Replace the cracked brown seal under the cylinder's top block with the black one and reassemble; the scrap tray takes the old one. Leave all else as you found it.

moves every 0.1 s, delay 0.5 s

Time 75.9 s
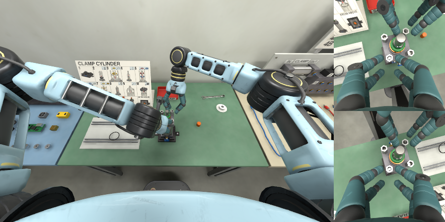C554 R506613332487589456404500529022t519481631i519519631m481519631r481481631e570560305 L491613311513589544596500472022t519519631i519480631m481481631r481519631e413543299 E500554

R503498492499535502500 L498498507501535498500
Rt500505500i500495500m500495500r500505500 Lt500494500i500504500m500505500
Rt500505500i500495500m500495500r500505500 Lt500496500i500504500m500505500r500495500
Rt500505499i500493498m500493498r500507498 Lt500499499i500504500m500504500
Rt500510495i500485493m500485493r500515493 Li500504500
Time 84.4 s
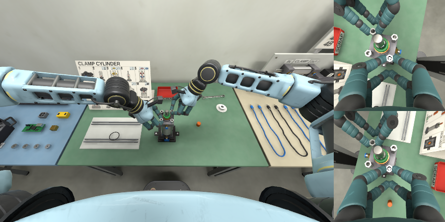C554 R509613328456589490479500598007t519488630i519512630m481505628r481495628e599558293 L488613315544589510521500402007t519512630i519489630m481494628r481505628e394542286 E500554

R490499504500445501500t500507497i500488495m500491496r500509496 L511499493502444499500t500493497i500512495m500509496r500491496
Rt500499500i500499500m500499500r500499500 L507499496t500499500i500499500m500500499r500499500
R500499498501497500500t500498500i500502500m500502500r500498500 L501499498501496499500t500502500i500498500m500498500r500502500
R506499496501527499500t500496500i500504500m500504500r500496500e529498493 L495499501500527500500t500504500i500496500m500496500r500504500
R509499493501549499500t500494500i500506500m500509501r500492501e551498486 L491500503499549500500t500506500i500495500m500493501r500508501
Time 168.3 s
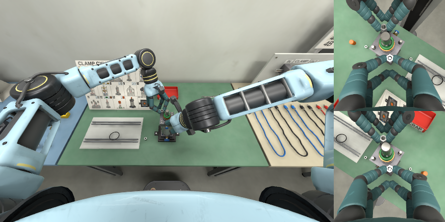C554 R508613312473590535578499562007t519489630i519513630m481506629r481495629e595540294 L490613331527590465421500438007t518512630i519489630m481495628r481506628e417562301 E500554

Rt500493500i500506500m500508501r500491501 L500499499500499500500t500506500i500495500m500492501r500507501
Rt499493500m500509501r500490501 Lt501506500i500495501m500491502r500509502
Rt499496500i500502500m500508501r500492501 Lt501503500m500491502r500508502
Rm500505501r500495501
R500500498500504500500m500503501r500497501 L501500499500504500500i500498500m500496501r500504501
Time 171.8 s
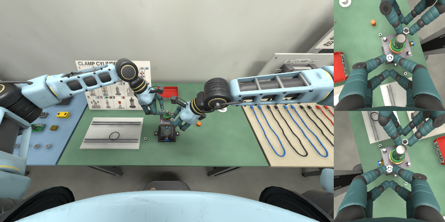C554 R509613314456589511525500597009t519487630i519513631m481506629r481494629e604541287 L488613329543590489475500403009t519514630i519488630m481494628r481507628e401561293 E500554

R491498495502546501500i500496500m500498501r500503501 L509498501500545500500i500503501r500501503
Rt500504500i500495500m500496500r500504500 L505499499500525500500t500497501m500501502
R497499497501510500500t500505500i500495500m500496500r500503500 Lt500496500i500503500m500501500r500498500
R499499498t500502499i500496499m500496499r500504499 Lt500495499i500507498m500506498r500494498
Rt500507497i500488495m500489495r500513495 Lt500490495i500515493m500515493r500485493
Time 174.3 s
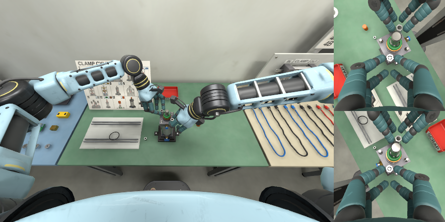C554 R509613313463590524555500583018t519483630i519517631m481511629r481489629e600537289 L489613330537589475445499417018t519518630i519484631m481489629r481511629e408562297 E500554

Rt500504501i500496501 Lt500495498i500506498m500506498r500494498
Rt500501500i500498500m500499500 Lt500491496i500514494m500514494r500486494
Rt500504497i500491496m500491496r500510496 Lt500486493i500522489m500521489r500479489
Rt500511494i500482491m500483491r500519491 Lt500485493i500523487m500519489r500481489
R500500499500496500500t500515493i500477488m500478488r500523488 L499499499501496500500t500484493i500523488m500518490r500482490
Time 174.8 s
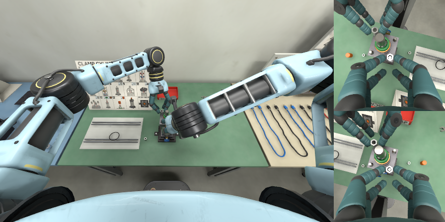C555 R505613311490589544597500523015t519485631i519516631m481514631r481486631e581536299 L492613332511588455403500477014t519516631i519485631m481486631r481514631e430561304 E500554

R504499500500479500500 L496499498501479501500
R508499502500458500500 L492499496501458501500
R510499504500443500500i500477488e557502470 L489499493500443500500e441502483
R510499506500436500500 L489499491500435500500
R509499509500434501500 L491499489500433499500
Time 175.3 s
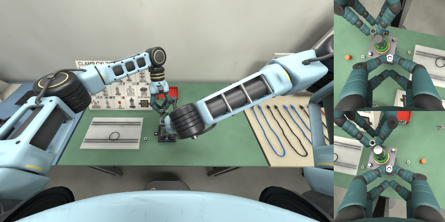C554 R505613311491589544598500521008t519488630i519512630m481506629r481494629e580536300 L492613332509589455402500480007t519512630i519489630m481495628r481505628e431561305 E500554

R507499510500437501500t499510496i500482492m500486493r500514493 L493499488499436499500t500488495i500517492m500513493r500487493
R504498508501455502500t500503499i500494498m500495498r500505498 L496499490499455499500t500496499i500506498m500505498r500495498
R501499503501479501500t500499500i500501500m500501500r500499500 L498499495499479499500t500501500i500499500m500499500r500501500
R499499497501512500500t500497500i500503500m500503500r500497500 L501499501499512499500t500503500i500497500m500497500r500503500
R497500492501539500500t500495500i500505500m500505500r500495500 L504500506499539500500t500505500i500495500m500495500r500505500
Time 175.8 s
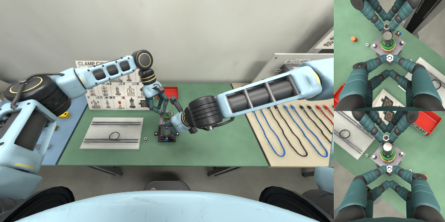C554 R507613312473590535578499562007t519489629i519512630m481506628r481495628e596536292 L490613331527590465421500438007t519512630i519489630m481495628r481505628e414562300 E500554

R494500489501556500500 L507500509499557500500t500506500i500494500m500491501r500509501e549502526
R491499489501563501500t500498500i500502500m500506501r500493501e460488524 L509499509499564499500m500491502r500509502e561499528
R489498491501566501500t500498500i500501500m500506501r500493501e446491531 L511499507500566499500t500501500m500492502r500507502e566497526
R488498493502563501500t500502501i500496500m500499502r500500502e439494531 L511499504500563499500t500496501i500504501m500501502r500499502e567496519
R490498495502546501500m500499501r500502501 L508499501500545500500t500491500i500504500
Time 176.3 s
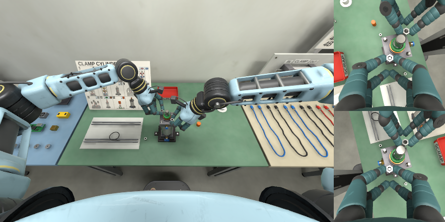C554 R509613314457589513529500596011t519487630i519514631m481508629r481493629e602539288 L488613329543589487472500404011t518515631i519487631m481493629r481507629e401561293 E500554

Rm500498501r500503501 L505499499500525501500t500496500i500505500r500496500
Rt500504500i500496500m500498500 Lt500495500i500505500m500504500r500496500
Rt500501500i500499500r500502500 Lt500497499i500507498m500506498r500494498
Rt500505498i500491496m500491496r500509496 L500499499t500491496i500514494m500514493r500486494
Rt500510495i500482492m500483492r500518491 Lt500485492i500522488m500521488r500479488
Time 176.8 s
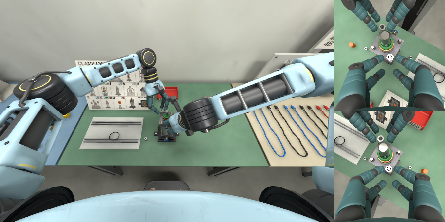C554 R507613311482590540591500542018t519483630i519517631m481514630r481486630e586534296 L491613332519589458409500459020t518519631i519482631m481483631r481516631e424561303 E500554

R500500498t500515493i500476488m500478488r500522488
R501500498500497500500t500513494m500483490r500518490 L499499499500496500500t500484493i500523488m500518491r500483491
R504500500500479500500t500514494i500477488m500482490r500518490 L496499498500479500500r500483491
R508499502500458500500 L492499496501458500500
R510499504500443500500 L490498493501442500500m500517490r500482490e438503482
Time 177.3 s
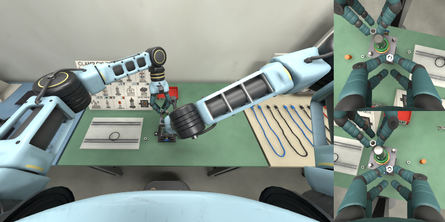C554 R505613311491589545598500521010t519487631i519514631m481510630r481491630e579534299 L492613332509589455402499479009t518513631i519488631m481492629r481508629e431561305 E500554

R510499506500436500500 L489499491500435500500e434500476
R509499509500434500500 L491499489500433499500e438498472
R507499510500437501500t499510496i500482492m500486493r500514493 L493499488499436499500t500488495i500517492m500513493r500486493e448497472
R504499508501455502500t500503499i500494498m500495498r500505498 L496498490499455498500t500496499i500506498m500505498r500495498e466495480
R502499503501479502500t500499500i500501500m500501500r500499500 L499498495499479499500t500501500i500499500m500499500r500501500e486499491
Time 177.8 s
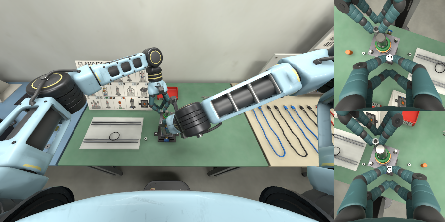C554 R506613311483589542592500540007t519489629i519512630m481506628r481495628e586535297 L491613332517589458408499461007t518512630i519489630m481495628r481506628e425562303 E500554

R499499497501512500500t500497500i500503500m500503500r500497500 L501499501499512499500t500503500i500497500m500497500r500503500e508502505
R497500492500539499500t500495500i500504500m500505500r500495500 L504500506499539500500t500505500i500495500m500495500r500505500
R494500489500556499500 L506500508499557500500t500506500i500494500m500491501r500509501
R491499490501563500500t500499500 L509500508499564500500m500490501r500509501
R489498491502566501500t500499500i500502500m500505501r500494501 L511499507499566499500t500501500i500497500m500492501r500507501
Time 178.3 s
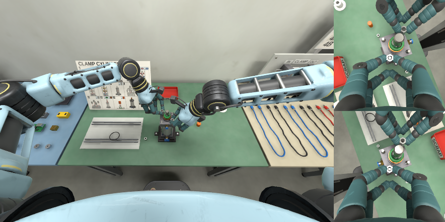C554 R509613314457590513530500595008t519489630i519513630m481506628r481495629e602537288 L488613329542590487471500404008t518513630i519489631m481495629r481506629e402560294 E500554

R488498493502563501500t499502501i500496500m500500502r500499502 L512499504499562499500t500496500i500504500m500502501r500498501e567495519
R490498494502546501500m500500502 L509499501500545500500t500491500i500504500m500502501r500498501e549495511
Rt500503501 Lt500496500i500504500m500503501r500497501
Rt500504501i500496501m500499501 Lt500496500i500504500m500504500r500496500
R500499498501503500500t500502499i500497499m500497499r500503499 L501499499501503500500t500498499i500503499m500503499r500497499
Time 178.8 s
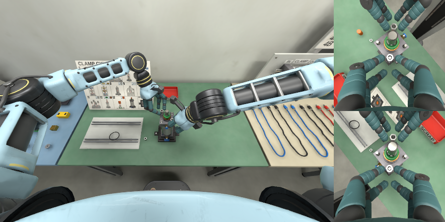C554 R508613312469590530569500572017t519483630i519517631m481511629r481490629e595533291 L489613331532589468430499429021t518520631i519482631m481486630r481515630e413562300 E500554

R500500499t500506497i500488495m500489495r500511495 L500499499500501500500t500493497i500510495m500510495r500490495
Rt500512494i500480490m500481490r500519490 Lt500488494i500519491m500518491r500482491
Rt500514493i500478488m500481489r500520489 Lt500485493i500522489m500520489r500480489
R500499499500496500500i500478488m500483490 L499499499500496500500m500515492r500485492
R504499500500479500500t500514493i500477488m500482490r500518490 L496499498501478500500t500485493i500522489m500515492r500484492
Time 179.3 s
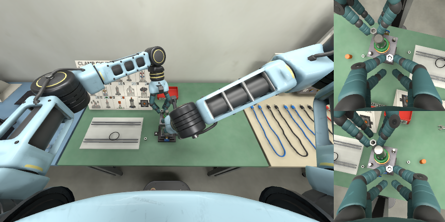C554 R505612310491589544598500522011t519486631i519514631m481512631r481488631e579532299 L492613332509589455402500479012t518514631i519486631m481486631r481514631e430561304 E500554

R508499502500458500500t500514494e546501480 L492499496501458500500
R510499504500443500500e558501471 L489499493500443500500i500521489
R510499506500436500500 L489499491500436500500
R509499509500434501500 L491499489499433500500e440498473
R507499510500437501500t500510496i500482492m500486493r500514493 L493498488499436499500t500489495i500516492m500512494r500488494e449493473
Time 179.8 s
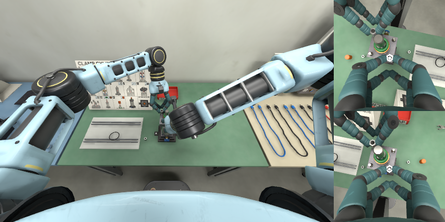C554 R505612311491589544598499522007t519489630i519512630m481506628r481495628e579533299 L492613332509589455402499479007t518512630i519489630m481495627r481506627e430561304 E500554

R504499508501455502500t500503499i500493498m500495498r500505498 L496498490499454499500t500496499i500505498m500504498r500496498
Rt500499500i500501500m500501500r500499500 Lt500501500i500499500m500499500r500501500
Rt500497500i500503500m500503500r500497500 Lt500503500i500497500m500497500r500503500
Rt500495500i500505500m500505500r500495500 Lt500504500i500496500m500496500r500504500
R500499499t500494500i500506500m500508501r500491501
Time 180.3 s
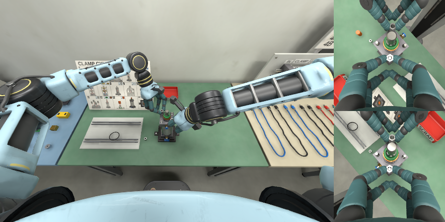C554 R508613312464590526558500582007t519489630i519512630m481506628r481495628e598534289 L489613330535590474442500419007t518513630i519489630m481494628r481505628e409562298 E500554

Ri500504500m500509502r500491502 Li500497500m500496501r500505501
Rt500498501m500507502r500492502 Li500497501m500494502r500507502
Rm500505501 Lt500501500m500493502r500507502
R499500497500511499500t500500501m500503501r500497501 L501500501500512500500t501502501i500497501m500494502r500506502
R497500493500531499500 L502500505500532500500m500495501r500504501
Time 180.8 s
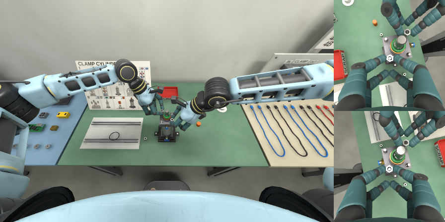C554 R509613314456589510522500597014t519485630i519515631m481509629r481492629e602536287 L488613328544589490478500402013t518516630i519486630m481491628r481508628e400560292 E500554

R495500489500550500500 L505500508500550500500m500497501r500503501
R493500488501561500500m500501500r500499500 L507500509500561499500
R490499490501565501500 L510500508499565499500
R488498492502567501500 L512499506499566499500r500501500e571497523
R489498494502556502500t500506500i500496500m500495500r500505500 L511499503500555500500t500495500i500505500m500504500r500495500
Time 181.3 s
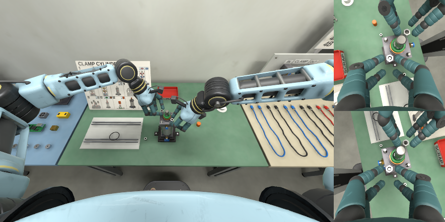C554 R509613314456589511525500597022t519481631i519519631m481518631r481482631e602536287 L488613328543589488475499403020t518518630i519482631m481484630r481516630e401560293 E500554

R492498495502535501500m500495500 L507498500500535500500
Rt500506500i500496500m500495500r500505500 Lt500495500i500505500m500504500r500495500
Rt500504500i500496500m500495500r500505500 Lt500495500i500505500m500504500r500495500
R500500499500502500500i500496500 Lt500498500m500504500
Rt500502499i500499500m500499500r500501500 Lt500496498i500506498m500505498r500495498
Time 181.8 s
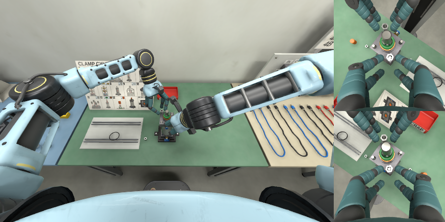C554 R507613311479590538587499550022t519481631i519519631m481519631r481481631e588532295 L491613332522589460413499451022t519519631i519481631m481481631r481519631e421562302 E500554

Rt500508496i500490496m500491496r500509496 Lt500490495i500514493m500513494r500487493
Rt500513494i500483492m500484492r500516492 Lt500485493i500522488m500520490r500480489
R503499500500488500500i500482492m500484492r500516492 L498500498501488500500t500485493i500522488m500517491r500483490
R507499501500468500500t500513494i500482492m500488494r500512494e536499485 L494499497501468500500i500522488m500515492r500485492
R510499504500449500500m500488494r500512494e553501475 L491499495501449500500t500485493
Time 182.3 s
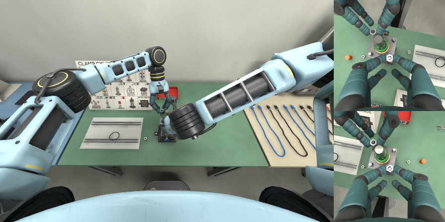C554 R505613310491589545598499521011t519488632i519515631m481513631r481488631e578532299 L492613332509589455402500480010t519513632i519487631m481487631r481512631e431561305 E500554

R511499506500438500500e556503469 L489499492500438500500
R510499508500435501500i500482492e548506471 L490499490499434500500
R508499510500435501500 L492499489499434499500
R506498510500445502500t500507497i500489496m500493497r500507497 L495499489499445499500t500492497i500513495m500508496r500492496
R503499507501465502500t500501500i500499500m500499500r500501500 L497499492499465499500t500499500i500501500m500501500r500499500
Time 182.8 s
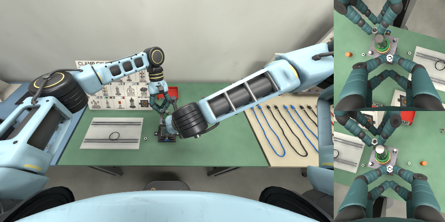C554 R506613311486589543595499533007t519489631i519513630m481506628r481494628e582532297 L492613332514589457405500468007t519512630i519489630m481494628r481505627e427561304 E500554

R500499501501494501500t500498500i500502500m500502500r500498500 L500499498499494499500t500502500i500498500m500498500r500502500e495497497
R498500495501524500500t500496500i500504500m500504500r500496500e495498503 L502500504499524500500t500504500i500496500m500496500r500504500
R496500490500547500500t500494500i500507500m500507501r500492501e486495509 L505500508499547500500t500505500i500495500m500494501r500507501
R493499489501560500500t500493500m500509501r500491501e473496519 L508500509499560500500t500506500i500495500m500492502r500509502
R490499490501565501500t500496500i500502500m500508502r500492502e457494527 L510499508499565499500t500503500i500496500m500492502r500509502
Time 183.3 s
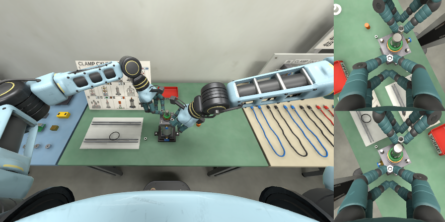C554 R509613314459590516535500594007t519490630i519513630m481506628r481494628e600534288 L489613329541590484464500407007t519512630i519489630m481494628r481505628e403561294 E500554

R488498492502567501500m500506501r500494501 L512499506500566499500m500494502r500507502
R488498494502557501500t500504500i500496500m500498501r500502501 L510499503500557499500t500496500i500504500m500502501r500498501
R492498495502537501500i500496500m500497501r500503501 L507499500500537500500m500503501r500497501
Rt500504501i500496501 Lt500496500m500504500
Rt500504500i500496500m500496500r500504500 Lt500496500i500504500m500504500r500496500
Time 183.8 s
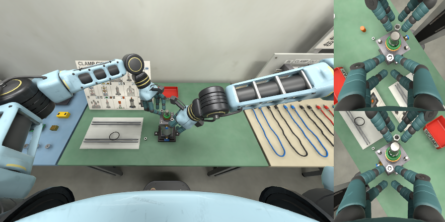C554 R509613312466590527561500579021t519482631i519520631m481513629r481487629e597534290 L489613331535589472439499421019t519518631i519483631m481488629r481512629e410561298 E500554

Rt499504500i500495500 Lt500496500i500504500r500497500
R500500499500501500500t499503499i500496499m500496499r500504499 Lt499500500i500501500m500501500r500499500
Rt500507497i500489496m500489496r500511496 Lt500495498i500508497m500508497r500492497
Rt500513494i500480491m500481491r500519491 Lt500489495i500517492m500517492r500483492
Rt500515493i500477488m500480489r500521489 Lt500484492i500523487m500522487r500478487
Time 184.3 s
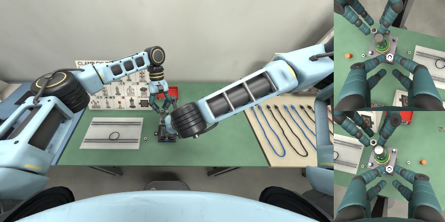C555 R506612310490589544597500522015t519485631i519516631m481514631r481485631e580533298 L492613332510589455402500478014t519516631i519485631m481486631r481514631e430561304 E500554

R500499499i500479489m500484491r500516491 Lt500485493i500522488m500517490r500483490
R502499500500490500500i500479489r500516491 L498499498500491500500t500485493i500523488m500518490r500482490
R506499501500470500500m500485492 L494499497500471500500e468500493
R509499503500451500500t500514494i500480490r500515492 L491499495501451500500e448502487
R510499505500439500500 L489499492500439500500e438500481
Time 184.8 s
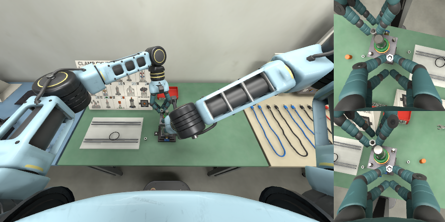C554 R505612310491589544598500521008t519488630i519512631m481506629r481494629e579533299 L492613332509589455402499479008t519513630i519489630m481494629r481506629e431561305 E500554

R510499508500435500500 L490499490500434500500
R508499510500433501500 L491499488499433499500
R506499510500443502500t500507497i500488495m500492496r500508496 L494499488499443499500t500491497i500513494m500510495r500490495
R503499507501464502500t500501500i500499500m500499500r500501500 L497499492499464499500t500499500i500501500m500501500r500499500
R500499501501493501500t500498500i500502500m500502500r500498500 L500499497499493499500t500502500i500498500m500498500r500502500
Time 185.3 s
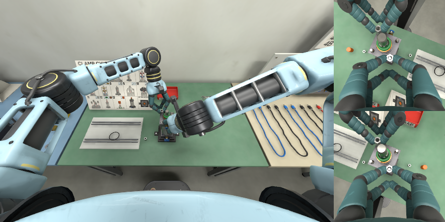C554 R507612311480589540589499545007t518489630i519512630m481505628r481495629e587533296 L491613332520589460411499455007t519513630i519489630m481495628r481505628e422561303 E500554

R498499495501524500500t500496500i500504500m500504500r500496500 L502499504499524500500t500504500i500497500m500496500r500504500
R495500490500547499500t500494500i500506500m500508501r500492501 L505500508499547500500t500504500i500496500m500496500r500504500
R493500489501560500500t500493500i500506500m500509501r500491501 L508500509499560499500t500503500m500497500r500503500e555502528
R490499490501564501500t500496500i500503500m500508501r500492501 L510500507499565499500i500498500e564500527
R488498492502566501500m500506501r500494501 L511499505500566499500i500497500m500494501r500506501e568495523
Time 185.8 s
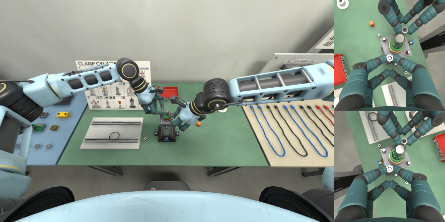C554 R509612314458590513530500595008t519489630i519513631m481506629r481494629e602537287 L488613329542590487470500405008t519513630i519489630m481494628r481506628e401560293 E500554

R489498493502557501500t500504500i500495500m500498501r500503501 L510499503500557500500t500497501i500504500m500499502r500500502e562495516
R492498495502538501500m500497501r500503501 L507498501500537500500i500504500e543498509
Ri500495500r500504500 Lt500497500r500498501e521499503
Rt500504500i500495500m500496500r500504500 L501499498t500495500i500503500
Ri500496500 Lt500496498i500505498m500505498r500495498
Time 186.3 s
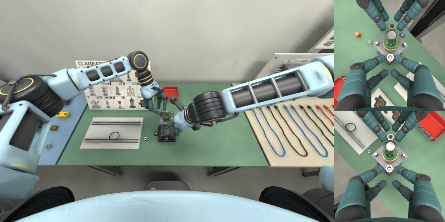C554 R508613312471590533575500567023t519481631i519520631m481515630r481485630e593532292 L490613331530589465425499434018t519518630i519484631m481490629r481511629e415561301 E500554

Rt500504500m500497500 Lt500491496i500514494m500514494r500486494
Rt500502499i500494498m500494498r500506498 Lt500486493i500522489m500521489r500479489
Rt500508496i500484492m500486493r500514493 Lt500485493i500523488m500519489r500481489
Rt500514493i500476487m500478488r500522488 Li500523488
Ri500476487 Lm500518490r500482490
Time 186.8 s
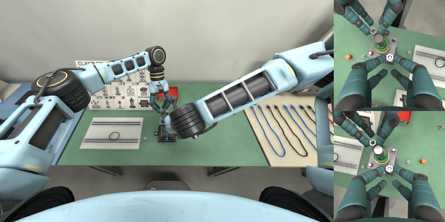C554 R505612310491589544598500521013t519485631i519514631m481514631r481487631e579531298 L492612332509589455402500479011t519514631i519487631m481488631r481511631e431560305 E500554

R502499499500490500500t500514494i500476488m500482490r500518490 L498499498501491500500
R505499501500470500500e532500487 L494499497501471500500
R509499503500451500500e550502477 L491499494501451500500
R510499505500439500500e555503471 L489499492500439500500
R509499507500435500500 L490499490500434500500
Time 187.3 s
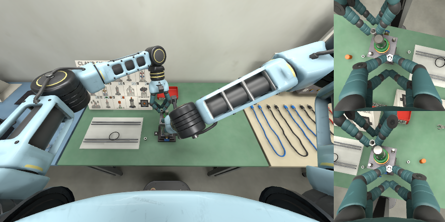C554 R505612310491589544598500521007t519488630i519512630m481506628r481495628e578531298 L492612332509589455402499479007t519513630i519489630m481495628r481505628e431560305 E500554

R508499510500433501500 L492499488499433499500
R505499509501443502500t500508497i500486494m500490495r500510495 L494499488499443499500t500491497i500513494m500510495r500490495
R503499506501464502500t500501500i500498500m500499500r500501500 L497499492499464499500t500499500i500501500m500501500r500499500
Rt500498500i500502500m500502500r500498500 L499499495499484499500t500502500i500498500m500498500r500502500
Rt500496500i500503500m500504500r500496500 Lt500504500i500496500m500496500r500504500
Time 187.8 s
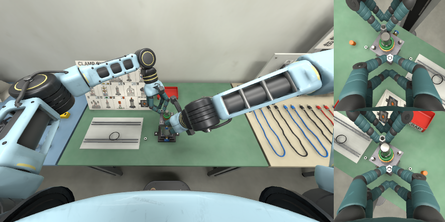C554 R507613311473590535579500561007t519488630i519512631m481505628r481495628e592532293 L490613331527590465420500439007t518513630i519489630m481494628r481505628e417561301 E500554

Rt500494500i500505499m500507500r500492500 Lt500504500i500496500m500496500r500504500
Rt500493500i500505499m500509501r500491501 Lm500497500
Rt500497501i500504500m500508502r500492502 Lt500501500i500497500m500493501r500507501
Rt500499501m500506502r500494502 Lt500501500i500497500m500493501r500508501
R500499499500501500500 L500499500500502500500i500497500m500493501r500507501
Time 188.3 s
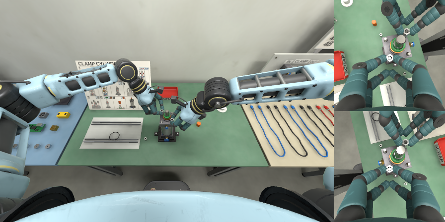C554 R509612314456589510523500597010t519487630i519514631m481507629r481493629e602536287 L488613328544589490477500403010t518514630i519488631m481493629r481507629e400560292 E500554

R499499497500510500500 L497494506500514500500m500495501r500505501
R498500495500522499500m500502500r500498500 L492487515500529501500t500501501
R496499492497535494500e476478509 L481479530503541505500e532488520
R494497492493545489500m500501500e460472516 L472474541506545510500
R492495492489550485500e449472520 L474478535507535509500
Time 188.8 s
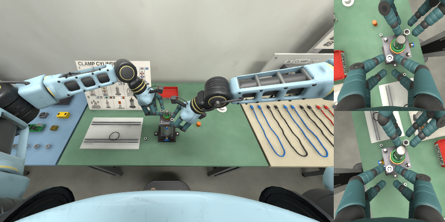C554 R509612314456589510522500597022t519481631i519519631m481517630r481483630e602536287 L488613328544589490478500402019t518518630i519483631m481486630r481514630e400560292 E500554

R491495493486552485500e446478519 L483486520
R491495494483552486500
R490495495482551489500t500505500i500496500m500496500r500504500
R493496496486537493500i500495500
R496497497492521496500t500505500m500496500r500505500
